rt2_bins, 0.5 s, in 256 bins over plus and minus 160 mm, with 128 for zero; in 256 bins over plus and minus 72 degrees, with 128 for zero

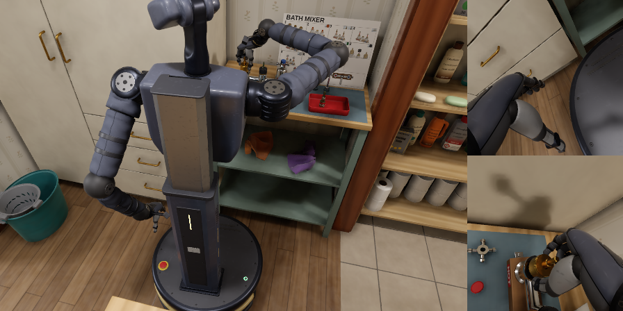R 570 -78 975, 0 0 -100, 63 77 0, 29, tips 15 17 124, 15 77 125, 6 44 75, -10 40 66, -22 39 60. L 68 242 409, 0 0 -100, -100 0 0, 96, tips 15 12 123, 21 -106 124, 4 -106 125, -13 -107 122, -28 -104 102. Base. Camera -770 -228 1673, 72 10 -68, 16 -99 1

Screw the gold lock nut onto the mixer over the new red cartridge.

0 128 127 128 128 129 219 179 128 128 128 128 128 128 128 128 127 128 128 128 128 128 128 128 128 128 128 128 128 0 128 128 128 128 128 128 128 128 128 128 128 128 128 128 128 128 128 128
